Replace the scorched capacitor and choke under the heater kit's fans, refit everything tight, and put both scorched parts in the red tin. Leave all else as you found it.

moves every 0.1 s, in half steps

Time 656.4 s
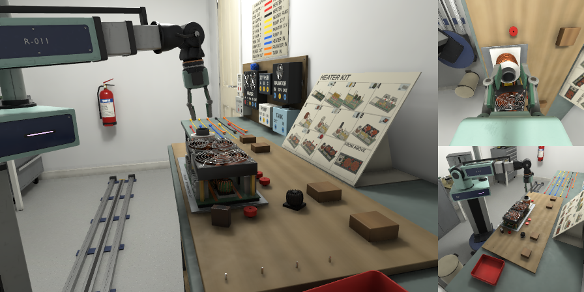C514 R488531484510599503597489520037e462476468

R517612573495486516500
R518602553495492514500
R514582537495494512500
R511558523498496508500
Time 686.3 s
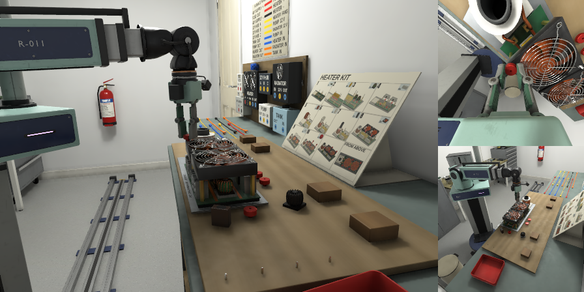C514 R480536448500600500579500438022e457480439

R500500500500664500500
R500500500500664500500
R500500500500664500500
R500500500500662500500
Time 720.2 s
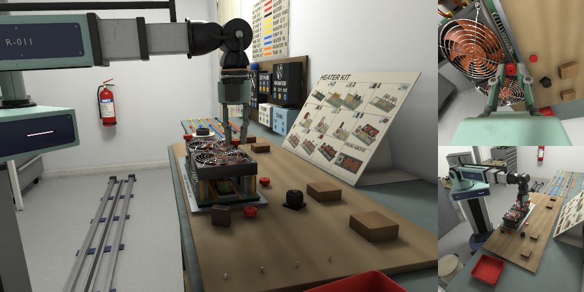C514 R510536427500600500598500479022e486480423

R500500500500662500500
R500500500500664500500
R500500500500664500500
R500500500500662500500
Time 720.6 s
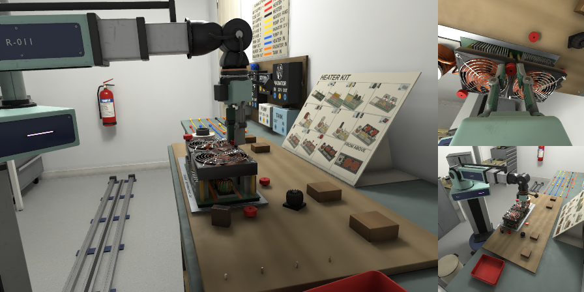C514 R510536427500600500535500406022e486480423

R500500500500662500500
R500500500500662500500
R500500500500664500500
R500500500500664500500
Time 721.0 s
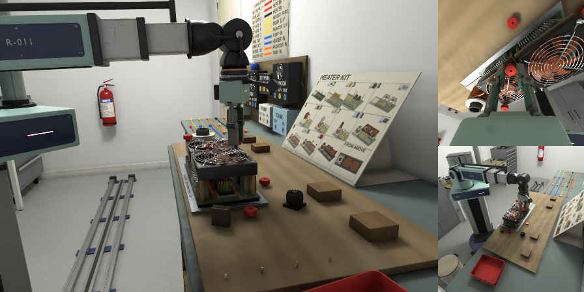C514 R510536428500600500449500414022e486480423

R500500500500664500500
R500500500500662500500
R500500500500662500500
R500500500500662500500
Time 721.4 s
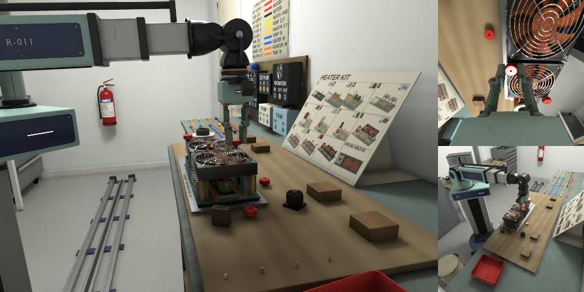C514 R510536428500600500401500486022e486480423

R500500500500664500500
R500500500500656500500
R500500500500614500500
R500500500500566500500
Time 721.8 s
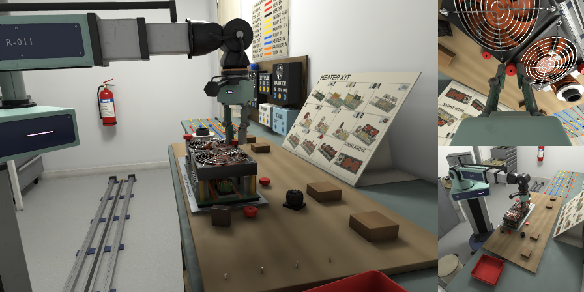C514 R510537428500600500419500559022e486480423

hold
hold
hold
hold
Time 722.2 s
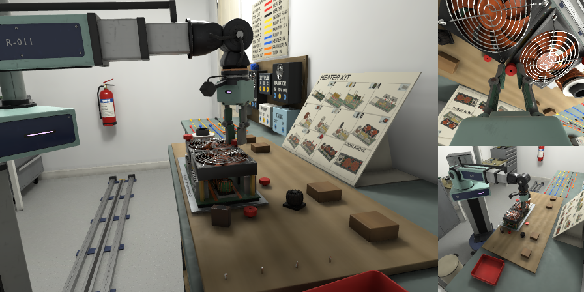C514 R510537428500600500423500564022e486480423

R500500500500530500500
R500500500500558500500
R500500500500580500500
R500500500500584500500
